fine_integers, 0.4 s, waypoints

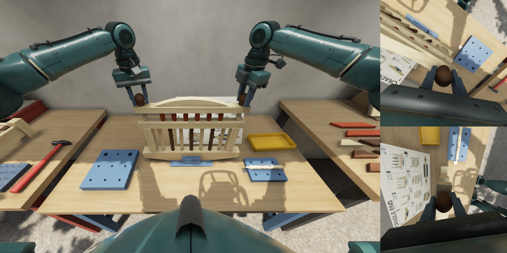R 549 -204 386, 0 0 -100, -95 -30 -1, 35. L 545 195 385, 1 0 -100, -35 94 -1, 35. Base. Head 0 42. Camera 113 1 639, 75 0 -67, 0 -100 0
54928,-20450,38612,-25326,18492,-16,3461,54509,19515,38462,-5575,30869,-91,3472,0,0,0,41,7278

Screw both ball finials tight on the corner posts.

54844,-20489,38574,-14754,27748,62,0,54553,19529,38528,8507,30220,56,142,63,-54,-2,39,7278
